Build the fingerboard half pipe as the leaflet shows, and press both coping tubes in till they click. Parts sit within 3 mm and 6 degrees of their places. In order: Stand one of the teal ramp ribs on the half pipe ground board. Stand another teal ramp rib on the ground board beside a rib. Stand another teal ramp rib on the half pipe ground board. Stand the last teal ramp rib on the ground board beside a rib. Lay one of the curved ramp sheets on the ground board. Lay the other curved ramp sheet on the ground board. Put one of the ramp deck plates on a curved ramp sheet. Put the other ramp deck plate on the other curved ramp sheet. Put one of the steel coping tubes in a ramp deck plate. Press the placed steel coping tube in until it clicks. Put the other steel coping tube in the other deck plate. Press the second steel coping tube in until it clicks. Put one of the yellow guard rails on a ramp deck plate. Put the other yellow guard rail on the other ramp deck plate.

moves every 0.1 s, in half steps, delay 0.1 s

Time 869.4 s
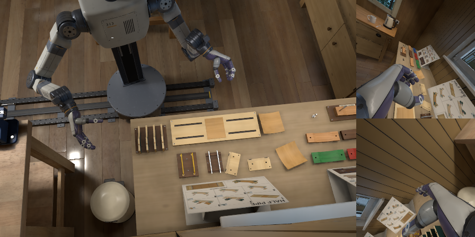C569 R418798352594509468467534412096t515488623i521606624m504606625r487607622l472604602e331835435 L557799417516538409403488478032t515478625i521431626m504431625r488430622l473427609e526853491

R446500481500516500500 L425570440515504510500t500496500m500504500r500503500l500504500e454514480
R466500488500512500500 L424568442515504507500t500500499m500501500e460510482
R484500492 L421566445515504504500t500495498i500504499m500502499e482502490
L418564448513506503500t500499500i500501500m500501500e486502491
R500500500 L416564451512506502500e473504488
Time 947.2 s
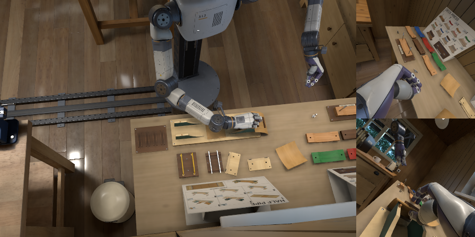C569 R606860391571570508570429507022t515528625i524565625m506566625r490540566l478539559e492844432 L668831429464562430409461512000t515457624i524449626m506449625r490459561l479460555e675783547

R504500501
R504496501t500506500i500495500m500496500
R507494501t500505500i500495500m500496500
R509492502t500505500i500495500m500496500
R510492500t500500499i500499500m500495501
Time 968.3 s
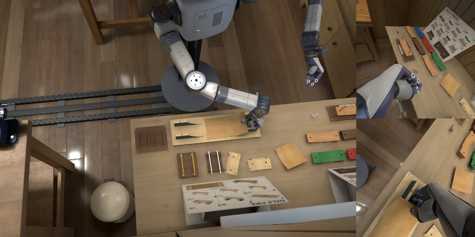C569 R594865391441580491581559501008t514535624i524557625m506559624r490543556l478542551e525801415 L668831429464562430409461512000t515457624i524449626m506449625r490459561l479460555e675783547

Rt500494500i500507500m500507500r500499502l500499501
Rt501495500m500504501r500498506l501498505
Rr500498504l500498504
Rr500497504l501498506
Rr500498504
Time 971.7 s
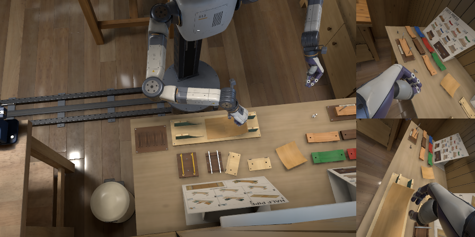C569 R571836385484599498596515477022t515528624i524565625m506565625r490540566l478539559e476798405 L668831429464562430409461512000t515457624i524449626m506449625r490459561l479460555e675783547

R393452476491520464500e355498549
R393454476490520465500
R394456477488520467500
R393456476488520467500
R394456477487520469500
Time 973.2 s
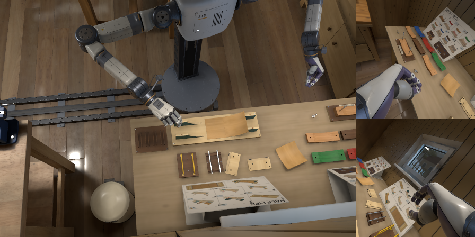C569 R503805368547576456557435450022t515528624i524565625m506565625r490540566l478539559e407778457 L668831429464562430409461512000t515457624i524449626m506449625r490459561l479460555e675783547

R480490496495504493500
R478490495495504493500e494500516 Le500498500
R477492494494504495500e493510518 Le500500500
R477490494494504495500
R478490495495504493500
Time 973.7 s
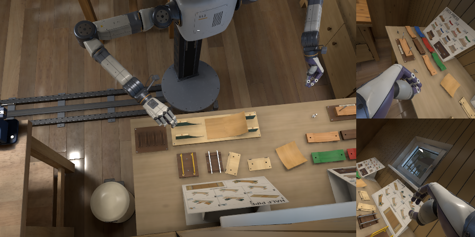C569 R498803367549571450551430450022t515528624i524565625m506565625r490540566l478539559e405777461 L668831429464562430409461512000t515457624i524449626m506449625r490459561l479460555e675784547

R478492498495504493500e493530518 Le500494500
R478492498495502493500
R478490495494502492500 Le501482498
R478500495495502493500
R480488493492502494500e498530514 Le500484497
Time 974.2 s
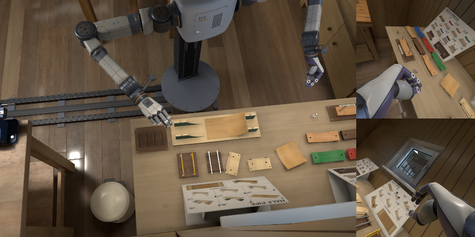C569 R493801366550567445545426451022t515528624i524565625m506565625r490540566l478539559e404783466 L668832429464562430409461512000t515457624i524449626m506449625r490459561l479460555e675785547

R481496497495502493500e500538516
R487490497494502492500e500522513
R493502499
hold
hold
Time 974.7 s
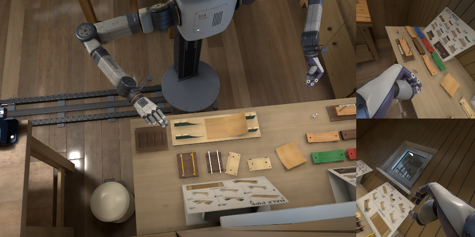C569 R489798365552561441540421454022t515528624i524565625m506565625r490540566l478539559e404790468 L668831429464562430409461512000t515457624i524449626m506449625r490459561l479460555e675782547

hold
hold
hold
B500500498
B500500489
B500500474
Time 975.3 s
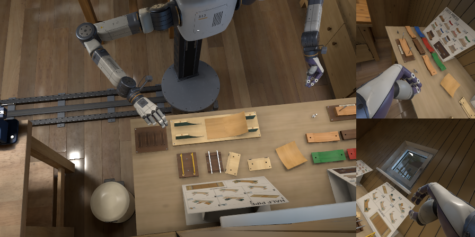C569 R489798365552562441540421454022t515528624i524565625m506565625r490540566l478539559e404790469 L668831429464562430409461512000t515457624i524449626m506449625r490459561l479460555e675782547

B500500458
B500500444
B500500434
B500500428
R500500500 B500500425
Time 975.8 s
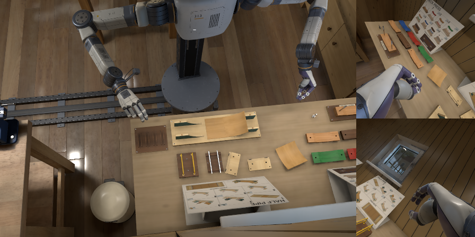C569 R464798374542562434533421448022t515528624i524565625m506565625r490540566l478539559e397790490 L652831408453562437412461526000t515457624i524449626m506449625r490459561l479460555e677782524

B500500426
B500500431
B500500440
B500500450
B500500464
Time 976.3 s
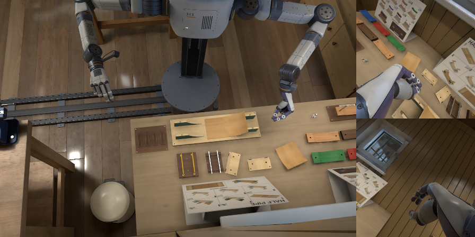C569 R429798396524562425518421441022t515528624i524565625m506565625r490540566l478539559e393790525 L619831382439562450421461548000t515457624i524449626m506449625r490459561l479460555e672782488

B500500481
hold
hold
hold
hold
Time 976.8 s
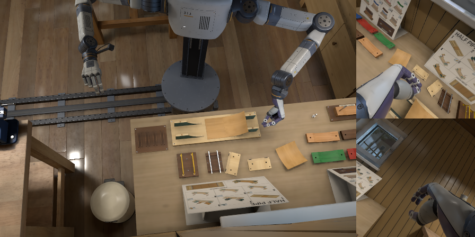C569 R421798403519562424514421440022t515528624i524565625m506565625r490540566l478539559e393790535 L609831377436562455425461553000t515457624i524449626m506449625r490459561l479460555e669782479

hold
hold
hold
hold
hold
L501500498501506498500
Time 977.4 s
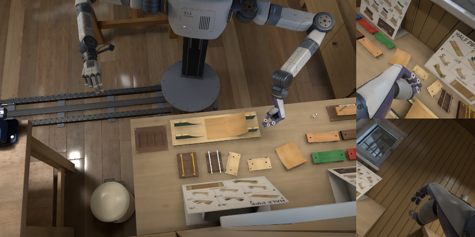C569 R421798403519562424514421440022t515528624i524565625m506565625r490540566l478539559e393790535 L609831377436562455425461553000t515457624i524449626m506449625r490459561l479460555e669782479

L503502497503514500500t500501499i500499500m500498500r500500501l500500501
L507504495504526498500t500509500i501492500m501491500r500500502l500500502
L508506494505538497500t500514500i501486501m500486500r500501505
L513508490508550494500i500488500r500501503l500500502
L513510487508558494500r500500502l500500502
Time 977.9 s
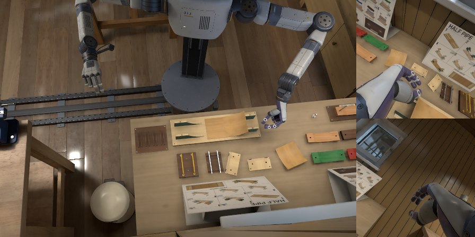C569 R421798403519562424514421440022t515528624i524565625m506565625r490540566l478539559e393790535 L610832377429564471437460566013t515467624i525439626m506439625r490460564l478460557e669782479

L514512486508560494500t500503500r500500501
L514514486506562492500
L516514487506564489500l501500501
L516516487505564488500
L514516486503562490500
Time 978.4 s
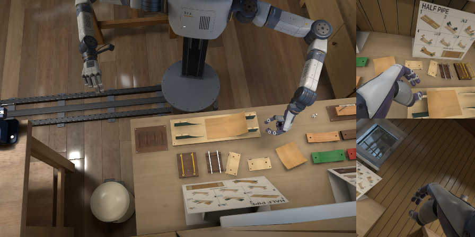C569 R421798403519562424514421440022t515528624i524565625m506565625r490540566l478539559e393790535 L614836375430570514475458587021t515472624i524435626m506435625r490460566l479460559e667786470

L514518486503562490500
L514518486502562488500
L515520489500562487500e459514430
L515520489499562486500e457506433
L515520489497562487500
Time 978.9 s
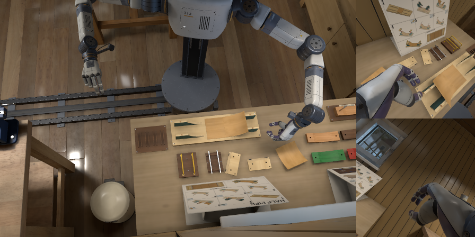C569 R421798403519562424514421440022t515528624i524565625m506565625r490540566l478539559e393790535 L619841373454575548520456588021t515472624i524435626m506435625r490460566l479460559e658791454

L515520489497562487500
L515520492496562489500
L515520492493562489500
L515520492493560489500
L515522494493562489500
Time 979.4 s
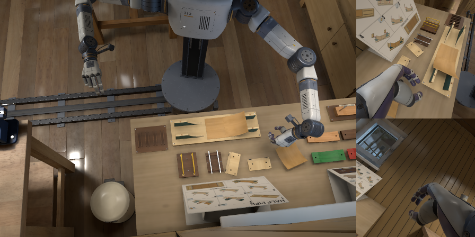C569 R420798403519562424514421440022t515528624i524565625m506565625r490540566l478539559e393790535 L624846371492580560558455568021t515472624i524435626m506435625r490460566l479460559e646793439

L515520494492562491500
L515522494491562492500
L517520496489562494500
L517520496489562494500e483496486
L518520497488562495500e492496491
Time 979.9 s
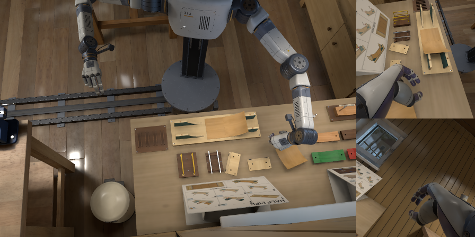C569 R420798403519562424514421440022t515528624i524565625m506565625r490540566l478539559e393790535 L630851369527583548583454532021t515472624i524435626m506435625r490460566l479460559e637793431

L517520496488562498500e495502496
L520522498488562498500e505504504
L520522498488560498500e509504505
L521520499489560501500e515502513
L521520499489560504500
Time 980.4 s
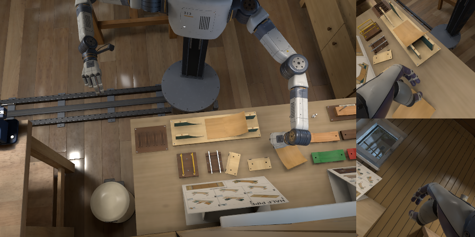C569 R421798403519562424514421440022t515528624i524565625m506565625r490540566l478539559e393790535 L635857367548586518588454489021t515472624i524435626m506435625r490460566l479460559e637793431

L521520499489560504500
L523520498489562504500
L523520498491562505500
L523520498492560506500
L523520498491562508500
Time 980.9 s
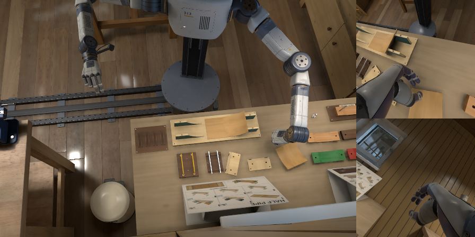C569 R421798403519562424514421440022t515528624i524565625m506565625r490540566l478539559e393790535 L641862365545588485573454449021t515472624i524435626m506435625r490460566l479460559e641795435

L524518499492560509500
L523516498492558509500
L520514498494550508500e512498507
L517514498496542507500
L511508496498530506500
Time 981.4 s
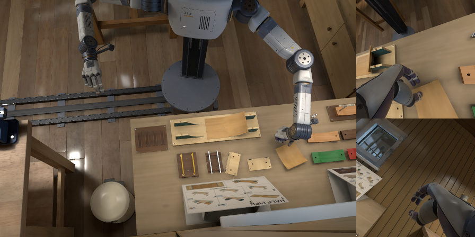C569 R421798403519562424514421440022t515528624i524565625m506565625r490540566l478539559e393790535 L646866364525589462544454423021t515472624i524435626m506435625r490460566l479460559e645796439

L507506498499520502500
L503502500500510500500
L502502501500504500500
hold
hold
hold
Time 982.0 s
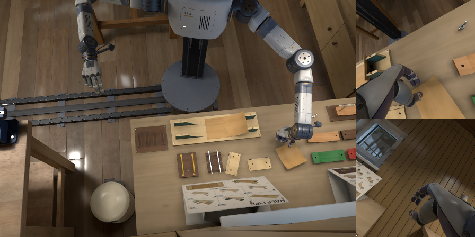C569 R421798403519562424514421440022t515528624i524565625m506565625r490540566l478539559e393790535 L647867364518589458535455418021t515472624i524435626m506435625r490460566l479460559e646796439

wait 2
L500504500
L500512500
L500524500
L501534498
L503536497
L505534494
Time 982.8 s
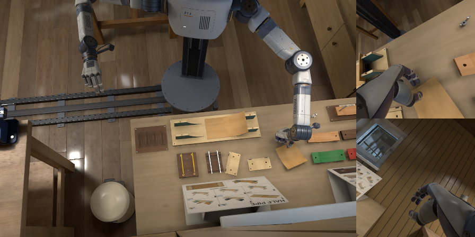C569 R421798403519562424514421440022t515528624i524565625m506565625r490540566l478539559e393790535 L647873363518589458535455418021t515472624i524435626m506435625r490460566l479460559e645798439

L507522488
L507512482
L508504481
L508504481i500498500
L508504484
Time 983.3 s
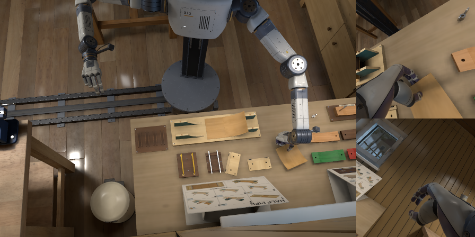C569 R420798403519562424514421440022t515528624i524565625m506565625r490540566l478539559e393790535 L649876360518589458535455418021t515472624i524436625m506435625r490460566l479460559e639801435

L505504488t500495500i500503500m500504500
L502502494
L501498498t500495500m500504500
L500494503t500496500i500503500m500504500
L498490506t500496500i500504500m500504500
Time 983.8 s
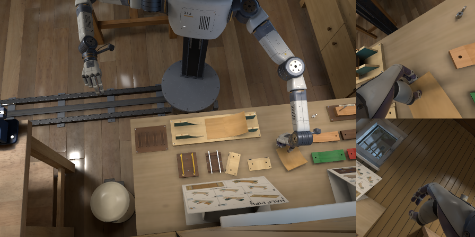C569 R421798403519562424514421440022t515528624i524565625m506565625r490540566l478539559e393790535 L649876358518589458535455418012t515467624i524439625m506439625r490460566l479460559e636801432

L496488507t500496500m500504500
L496488507t500496500i500504500m500505500
L498488506t500495500i500504500m500505500
L498490506t500501500i500504500m501500500
L498492506t500497499i500501500m500501499
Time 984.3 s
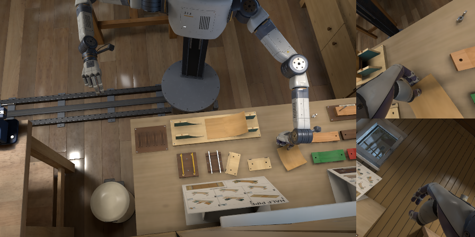C569 R421798403519562424514421440022t515528624i524565625m506565625r490540566l478539559e393790535 L649873360518589458535454418003t515463625i524445625m506445626r490460566l479460559e640800435

L499494504t500493497i499501499m500503498r500500499l500500499
Lt501488496i499503498m499505498r500500497l500500497
Lt501488496i499504498m500506498
Lt501490497r500500497
Lm500506497r500500497l501499498
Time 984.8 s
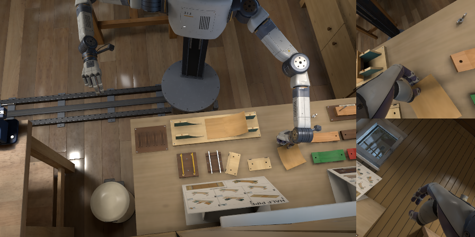C569 R420798403519562424514421440022t515528624i524565625m506565625r490540566l478539559e393790535 L648872361518589458535455418000t515460624i523445625m506445625r490460563l479460557e641799436

Li499505498l501499498
Lr500500497l501499498
Lr500500497l500500498
L500496500
L499490502r500499497l500500498
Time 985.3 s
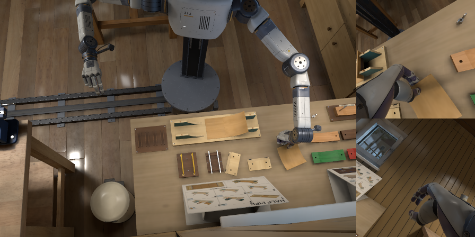C569 R420798403519562424514421440022t515528624i524565625m506565625r490540566l478539559e393790535 L648872361518589458535454418000t515460624i523445625m507445625r490460559l479459554e641799436

L499476502
L499462502500498500500
L490450502500496500500i499504499r500499499l500499499e515472507
L473444504502492501500
L451446506502486501500
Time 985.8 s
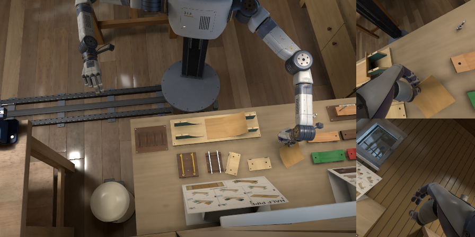C569 R421798403519562424514421440022t515528624i524565625m506565625r490540566l478539559e393790535 L647864361519589459536454419000t516460624i523445625m507446624r490459557l479459552e644795437

L425452508502480501500r499499499
L407458511502474501500
L396460515502470501500
L389462517502470501500
L388466516502470501500e487488487
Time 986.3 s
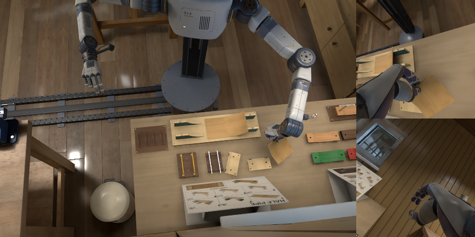C569 R421798403519562424514421440022t515528624i524565625m506565625r490540566l478539559e393790535 L626852364526590464553456428000t515460624i523445625m507447624r490458556l478458551e645792438

L388468516503470503500
L388468516503470503500
L388472516500470503500
L386474515500470503500
L388478516500470503500
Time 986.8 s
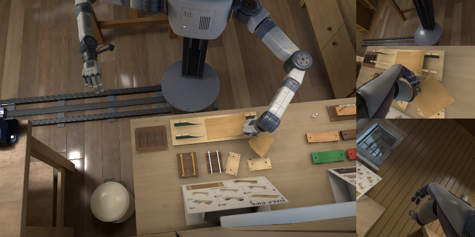C569 R421798403519562424514421440022t515528624i524565625m506565625r490540566l478539559e393790535 L597844369534590473570457443000t515460624i523445625m507447624r490458556l478458551e640790433

L385480516502470501500e459498471
L385486516502470501500e455498470
L382492517502468501500e449496468
L382498517500468503500
L385502516500470503500
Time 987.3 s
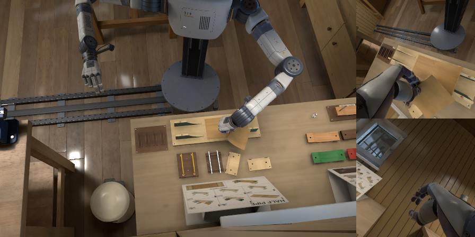C569 R420799403519562424514421440022t515528624i524565625m506565625r490540566l478539559e393790535 L568841374539591484583458464000t515460624i523445625m507447624r490458556l478458551e629790425

L388508516500470503500
L388516516500470503500
L389526517500470503500
L391532516500470503500e430512481
L396538515500470503500
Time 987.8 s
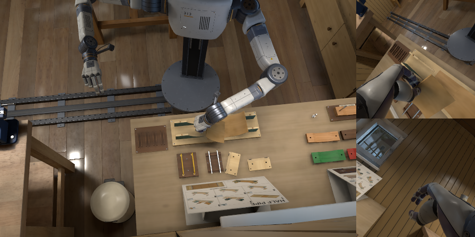C569 R421798403519562424514421440022t515528624i524565625m506565625r490540566l478539559e393790535 L540845378540592495591460487000t515460624i523445625m507447624r490458556l478458551e612793418

L406542513500472503500
L420544512499476502500
L435536509499482502500
L455528507499486502500
L472520505
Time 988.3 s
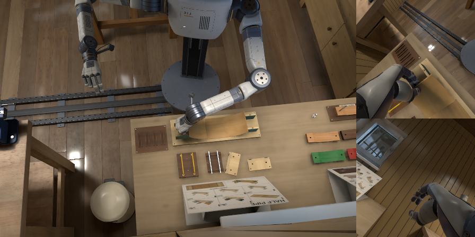C569 R420798403519562424514421440022t515528624i524565625m506565625r490540566l478539559e393790535 L519854381539592503592461506000t515460624i523445625m507447624r490458556l478458551e596798416

L486510501499496502500
L494504501
hold
hold
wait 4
L503504500501502496500
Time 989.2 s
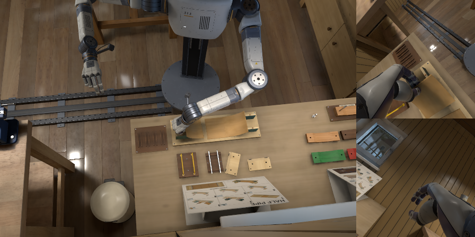C569 R421798403519562424514421440022t515528624i524565625m506565625r490540566l478539559e393790535 L516857382538592504592462509000t515460624i523445625m507447624r490458556l478458551e593799416

L506508499501504493500
L509512502503506490500
L512514502502506488500
L509514502502506491500t499491497i499505498m499504499r500499500
L506514499
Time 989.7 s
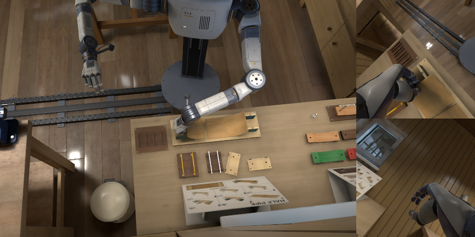C569 R420798403519562424514421440022t515528624i524565625m506565625r490540566l478539559e393790535 L518859382545589503589455505000t515460624i523445625m507447624r490458556l478458551e590799416

L502516501
L500516500500500497500
L500512500499500494500
L503508500501500493500
L503506500
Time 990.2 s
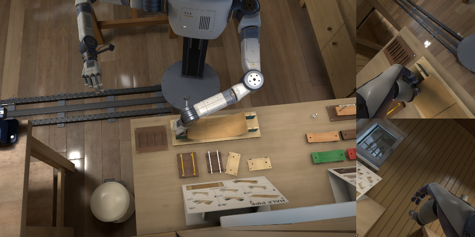C569 R421798403519562424514421440022t515528624i524565625m506565625r490540566l478539559e393790535 L519863382548588504588452504000t515460624i523446625m506447625r490457556l478458551e589801416

L503504500501500496500
hold
hold
hold
hold
Lt500495499i500502499m500502499
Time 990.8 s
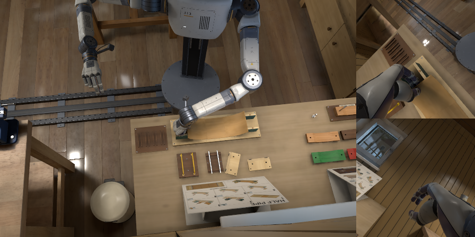C569 R420798403519562424514421440022t515528624i524565625m506565625r490540566l478539559e393790535 L519863382550587504587450504000t515460624i523446625m506447625r490457556l478458551e587801416

Lt500501500i500501500m500501500
Lt500502500i500498500m500498500
Lt500504500i500496500m500496500
L500502500t500508500i500492500m500490500r500501502l500501501
L500502500i500492500m500491500r500501504l500502504
Li500495500m500494500l500501503
